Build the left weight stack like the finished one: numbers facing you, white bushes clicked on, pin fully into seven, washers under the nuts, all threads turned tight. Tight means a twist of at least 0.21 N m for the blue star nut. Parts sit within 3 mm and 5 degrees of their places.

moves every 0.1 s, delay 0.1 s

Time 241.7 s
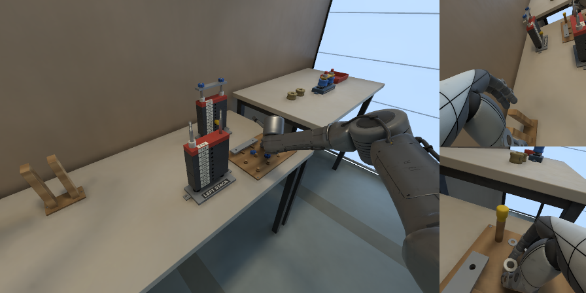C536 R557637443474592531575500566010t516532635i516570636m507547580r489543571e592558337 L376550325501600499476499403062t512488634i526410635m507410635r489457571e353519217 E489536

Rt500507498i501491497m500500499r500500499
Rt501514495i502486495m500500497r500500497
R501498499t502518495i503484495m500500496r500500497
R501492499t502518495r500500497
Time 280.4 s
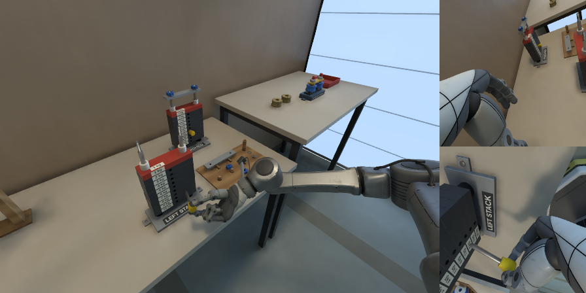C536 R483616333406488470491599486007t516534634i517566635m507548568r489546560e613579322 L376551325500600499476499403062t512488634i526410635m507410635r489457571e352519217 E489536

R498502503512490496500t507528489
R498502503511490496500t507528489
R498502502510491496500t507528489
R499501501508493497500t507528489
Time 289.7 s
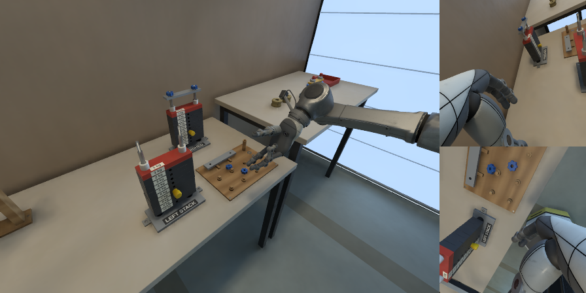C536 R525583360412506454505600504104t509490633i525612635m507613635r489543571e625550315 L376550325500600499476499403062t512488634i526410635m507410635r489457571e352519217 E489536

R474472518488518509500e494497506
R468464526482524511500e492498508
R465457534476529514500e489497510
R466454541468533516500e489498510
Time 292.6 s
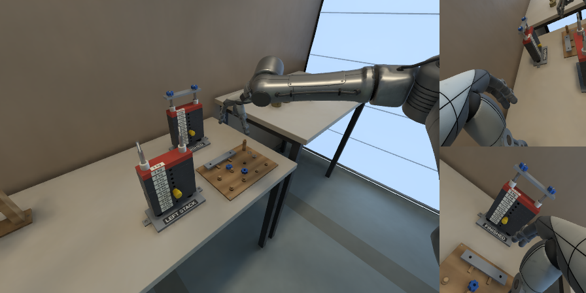C536 R513590403500600500434500575102t509492634i525609635m506611635r489543571e600531331 L376550325500600499476500403062t512488634i526410635m507410635r489457571e353519217 E489536

R489538511t502510500i500491500m500490500e483521513
R486544513500501500500t502510500i500490500m500490500e479524514
R485546514t502510500i500490500m500490500e477528514
R486545513t502510500i500490500m500489500e477530513
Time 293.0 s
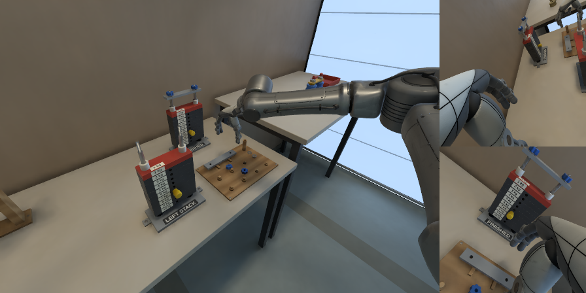C536 R508606407500600499434501575075t511506634i525596635m506598635r489543571e593540336 L376550325500600499476499403062t512488634i526410635m507410635r489457571e353519217 E489536

R487541512t502510500i500490500m500489500e479528510
R491531509501500500500t501509500i500495500m500489500
R494521506t500503500i500495500m500495500
R497510503t500502500i500496500m500496500
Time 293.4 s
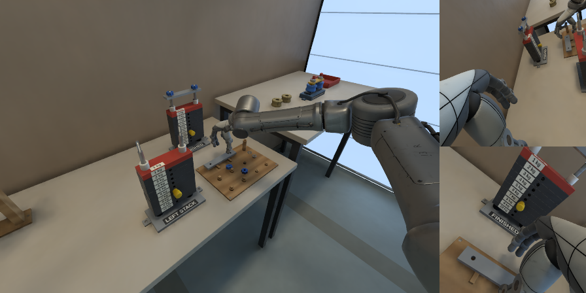C536 R503621412501600499434501575053t513517634i525586635m506586635r489543571e587547338 L376550325500600499476499403062t512488634i526410635m507410635r489457571e353519217 E489536

R500503500t500501500i500499500m500499500
Rt501511499i500495500m500494499r500500498
Rt500501500i500499500m500499500r500500501
Rt500506500i500496500m500497500r500501500
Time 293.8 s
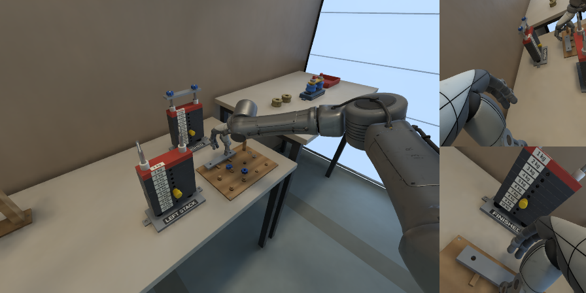C536 R502624413500600500434500575045t514521634i525582635m506581635r489543570e585550339 L376550325501600499476500403062t512488634i526410635m507410635r489457571e353519217 E489536

Rt499496500i500501500m500502500r500500501
Rm500502500
R502499499
hold
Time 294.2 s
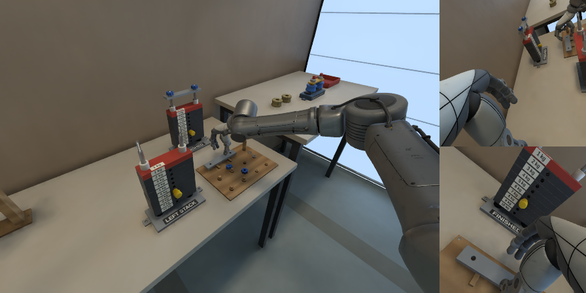C536 R502624413500600500434500575044t514521634i525581635m506581635r489544571e585550339 L376550325501600499476499403062t512488634i526410635m507410635r489457571e353519217 E489536

hold
hold
R501506500t500503500i500497500m500497500
R502514500t500504500i500498500m500499500
R502521500t501513498i500494499m500495499r500500498
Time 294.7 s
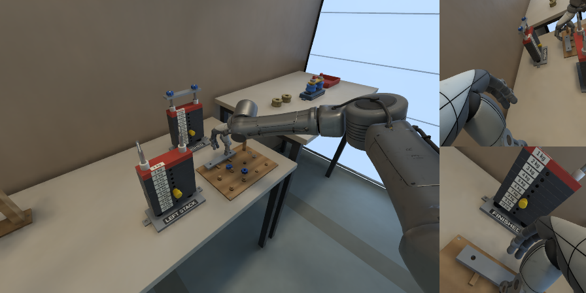C536 R503625413501600500434500575043t514521634i525580635m506580635r489543571e585552339 L376550325501600499476500403062t512488634i526410635m507410635r489457571e353519217 E489536

R501523500t500501500i500499500m500499500r500500501
R501521500t500506500i500496500m500496500r500500499
R502516500t499495501i500502501m500501501r500500501
R501509499
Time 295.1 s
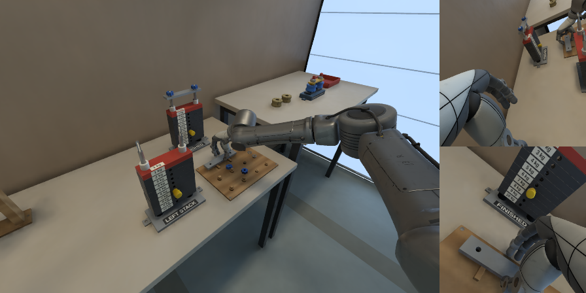C536 R503634413501600500434501575035t515527633i525577635m506578635r489543571e584556339 L376550325501600499476499403062t512488634i526410635m507410635r489457571e353519217 E489536

hold
hold
hold
Rt500503501i500495500m500497500
Rt501504501i500494500m500495500
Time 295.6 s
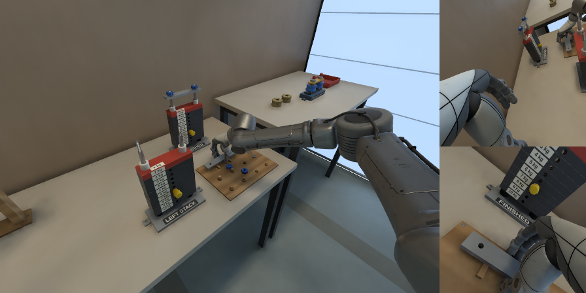C536 R503636414501600500434500575039t514523634i525579636m506579635r489543571e584558339 L376550325501600499476500403062t512488634i526410635m507410635r489457571e353519217 E489536

Rt501505500i500494500m500495500
Rt501506500i500494500m500495500
Rt500503500i500498500m500495500
Rt500505499i500496499m500498499
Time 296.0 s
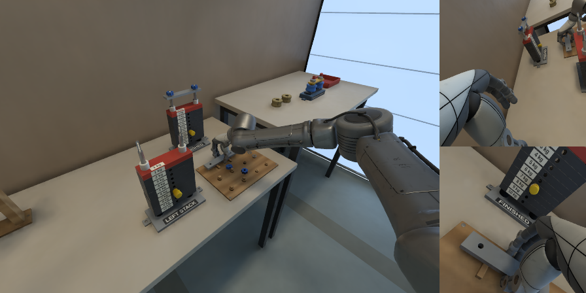C536 R503636414500600500434500575029t515527635i526572636m506573636r489543571e584558339 L376550325501600499476499403062t512488634i526410635m507410635r489457571e353519217 E489536

Rt501516495i499491497m500494497r500500498
Rt503526491i498486495m500489495r500500497
R501495498t503529490i498484495m500487495r500500497
R501487499t503528490r500500497
R499477499t503528490r500500497e498484501
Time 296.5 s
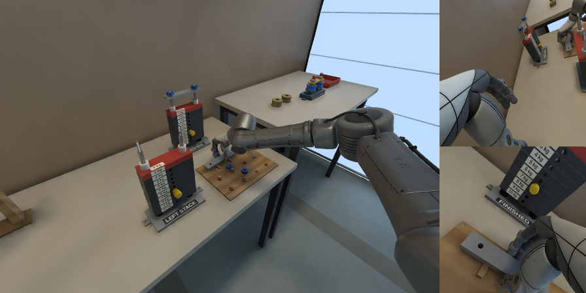C536 R503635413500600500434500575026t515529634i526572636m507572635r489543568e584557339 L376550325501600499476499403062t512488634i526410635m507410635r489457571e353519216 E489536

R497472497t503528490m499487495r500500497
R492465494t503527491i498484495r500501497
R487457492t503527491r500501497
R481450490t503528490r500501497
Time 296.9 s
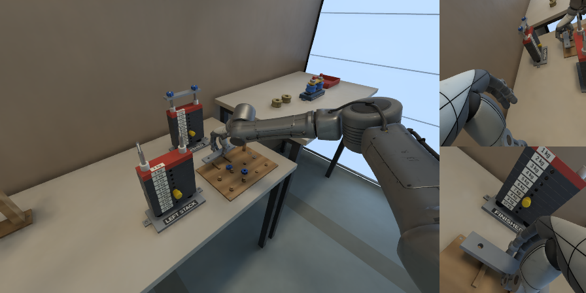C536 R500624412500600500434500575026t515529634i526572636m507572635r489544564e584552339 L376551325501600499476499403062t512488634i526410635m507410635r489457571e353519216 E489536

R479448488t503528490r500501497e489472501
R478446488t503528490e487469500
R479446488t503528490r500501499e486472500
R478446487t503528490r500501499e485472499
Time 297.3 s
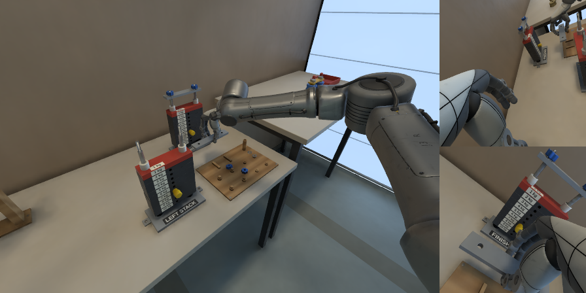C536 R491603408500600500434500575026t515530634i526572636m507572635r489545561e582539339 L376550325501600499476499403062t512488634i526410635m507410635r489457571e353519217 E489536

R478447486t503528490e483473499
R478448483t503528490e484474498
R478450479t503528490e484474497
R477454473t503528490e487475495
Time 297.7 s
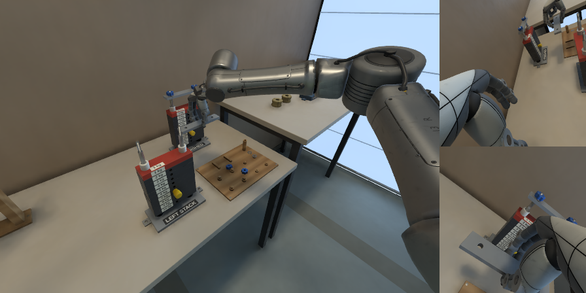C536 R482582402500600500434500575026t515530634i526572636m507572635r489546560e577528338 L376551325501600499476499403062t512488634i526410635m507410635r489457571e353519217 E489536

R477457468t503528490e487477495
R478463462t503528490e490478494
R479469456t503528490e491478493
R481477452t503528490e493480493
